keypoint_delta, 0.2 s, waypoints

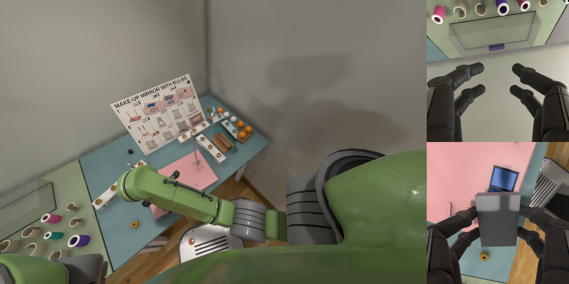R -181 592 147, -1 99 12, 76 9 -65, 50, tips 18 -32 146, 18 34 146, -18 34 146, -18 -32 146. L -763 374 -65, -43 79 44, -82 -14 -55, 39, tips 18 27 147, 18 -27 146, -18 -27 146, -18 27 147. Base. Camera 1474, 0 82 58, 100 0 0

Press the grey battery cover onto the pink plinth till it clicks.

R517521530522506479482498481t500540482i500443466m500442466r500555468 L490555490521517498519503502t500500500i500500500m500500500r500500500 B500500500
